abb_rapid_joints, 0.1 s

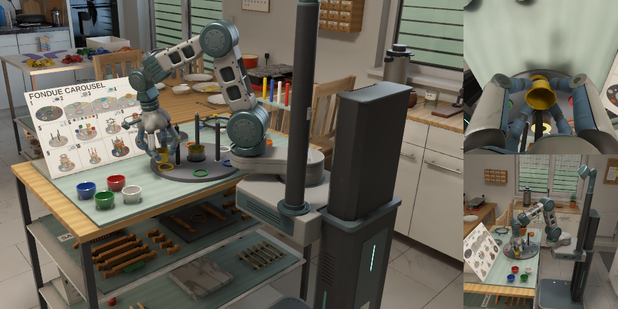R joints -46 11 12 113 15 60 71, 463 253 91, -2 -17 -98, 65 -75 12, 51, tips 0 -35 157, 35 0 157, 0 35 158, -35 0 157. Torso joints 588. Base. Camera -762 990 673, 70 -60 -39, -65 -76 1
MoveAbsJ [-45.7,10.8,12.2,113.3,15.3,60.4,71.1], vmax, fine, tool0;
g_MoveTo 51.0;
Set_thumb [0.0,-34.8,157.0];
Set_index [35.2,0.0,157.4];
Set_middle [0.0,35.2,157.6];
Set_ring [-35.0,0.0,157.3];
Set_torso [588.3];
Set_base [0.0,0.0,0.0];

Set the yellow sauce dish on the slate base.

MoveAbsJ [-45.4,10.5,11.2,117.2,15.4,57.6,68.5], vmax, fine, tool0;
g_MoveTo 36.1;
Set_thumb [0.0,-23.7,153.2];
Set_index [17.3,0.0,150.4];
Set_middle [0.0,17.2,150.7];
Set_ring [-17.5,0.0,150.7];
